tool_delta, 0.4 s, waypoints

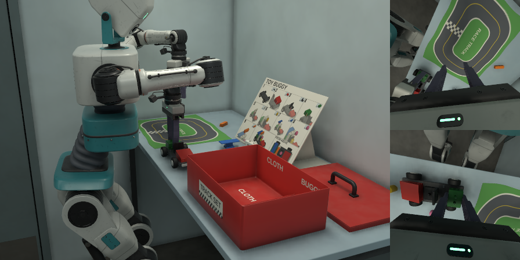R -89 547 1541, 0 100 0, -38 0 92, 41. L -70 409 1760, 0 100 0, 46 0 89, 54. Base. Camera 1375, 0 30 95, 100 1 0

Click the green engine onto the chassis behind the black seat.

R500499513500500500490 L500500500 B500500500
